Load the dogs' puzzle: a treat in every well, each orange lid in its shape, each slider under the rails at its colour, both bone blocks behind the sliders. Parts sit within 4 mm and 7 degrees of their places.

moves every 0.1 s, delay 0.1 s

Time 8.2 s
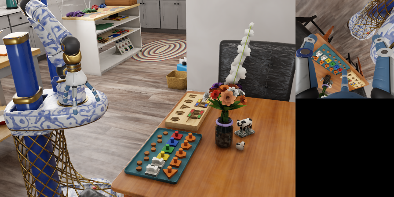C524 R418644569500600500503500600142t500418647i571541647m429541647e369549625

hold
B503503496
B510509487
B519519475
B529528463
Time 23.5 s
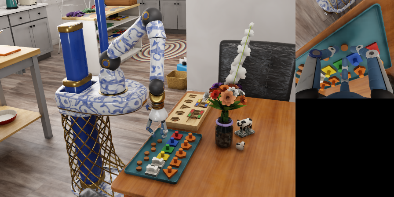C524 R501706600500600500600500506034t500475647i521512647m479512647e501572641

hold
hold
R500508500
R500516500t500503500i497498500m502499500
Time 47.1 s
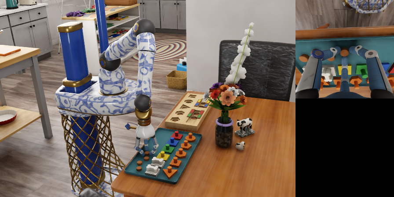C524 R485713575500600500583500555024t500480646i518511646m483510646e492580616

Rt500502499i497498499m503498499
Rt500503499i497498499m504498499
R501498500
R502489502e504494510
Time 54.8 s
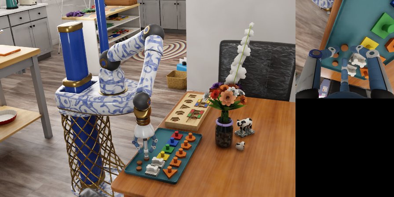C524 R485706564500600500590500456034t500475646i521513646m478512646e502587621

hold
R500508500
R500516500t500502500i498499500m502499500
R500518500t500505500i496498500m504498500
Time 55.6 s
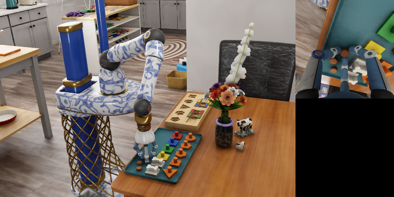C524 R485713564500600500590500456023t500481646i517510647m482510646e502592618

Rt500503499i497498499m503498499
R501499501i497498499m503499499
R502489503
R504479509500498500500
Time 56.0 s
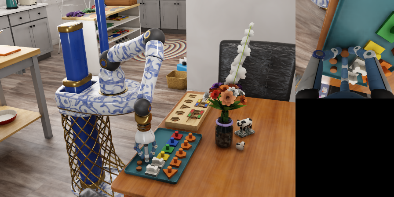C524 R485712564500600500590500456020t500483646i516509646m484509646e502590619

R513474527500495500500e505475529
R523475545500493500500m502498499e508471543
R529482557500491500500e507471548
R530491561501490501500e505476547
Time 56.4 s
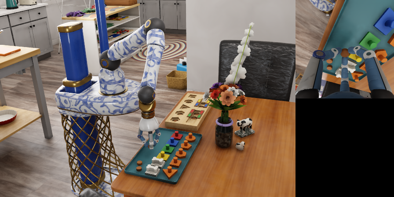C524 R491703577501600499593499462020t500483646i516509646m484509646e504582629

R531496563501489501500e504480546
R531499563501488500500e503484544
R531500562501488500500
R531500562501487500500
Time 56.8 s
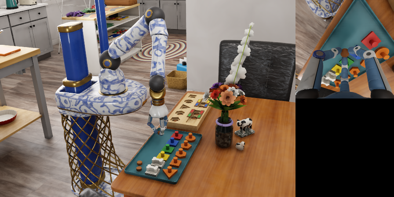C524 R504701603500600499598500478020t500482646i516509646m484509646e504573649

R531499562500487500500
R531499562500487500500e497494545
R531500562501487500500e498498546
R531500563501487500500e496500545
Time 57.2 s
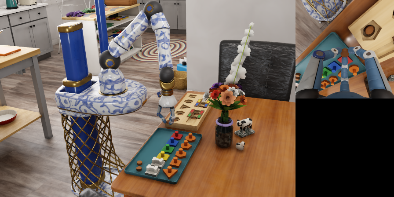C524 R518701633500600499600500499020t500482646i516509646m484509646e503568672

R531500562501487500500e494502544
R531500562501487500500e493504543
R531500562501487500500e492506541
R531500562501488500500e492508540
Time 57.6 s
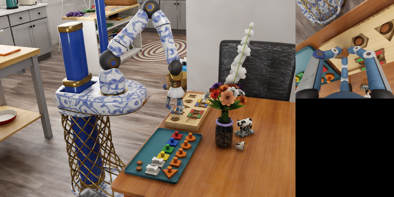C524 R530702659500600500598500518020t500482646i516509646m484509646e499570691

R531500562500489500500e492511539
R531500561500489499500e493513536
R531502561501490499500e494516533
R529504558501491499500e497518529
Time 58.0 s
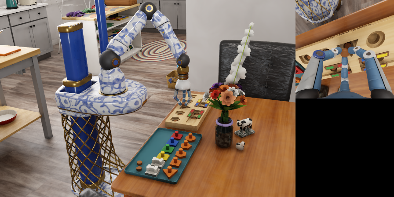C524 R543702685500600499594500533020t500482646i516509646m484509646e496576707

R522506544501493500500e500517520
R515507529501495500500
R508505513
R503502504501499499500
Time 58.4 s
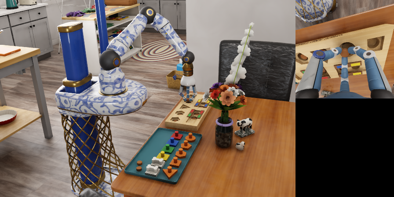C524 R549704699499600500592501540020t500482646i516509646m484509646e495581713

hold
Rm503500499
Ri498499499m502500499
R500502500t500501500i499500500m501500500
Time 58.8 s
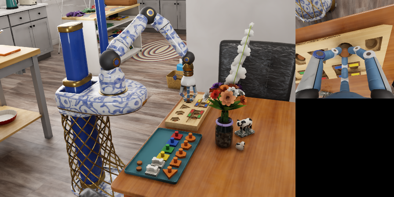C524 R550705699500600500592500540020t500483646i516509646m484509646e496582713

R500505500t500499500i501500500m499500500
Rt500498500i501501500m498500500
Rt500497500i502501500m498501500
Rt500497500i502501500m497501500
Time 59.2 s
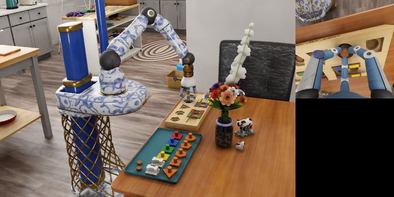C524 R550706699500600500592500540023t500481646i517510647m483510646e497583713

Rt500494500i505503500m495503500
Ri505503500
R500499500t500496500
hold
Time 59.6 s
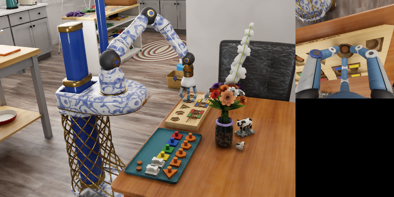C524 R550706699500600500592500540033t500475646i521512647m479512646e496583713

hold
R496496493
R491492483i499500500
R482492466t500503499i495497498m504498499
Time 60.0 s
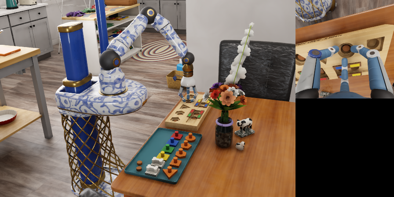C524 R548704696500600500592500540035t500474646i522513647m478513646e496580711

R475495452500499500500t500501500i499499500m501500500e502481475
R470497444t500503499i496498498m503498499
R469498442t500499501i502501501m499501501
R468499441499499500500
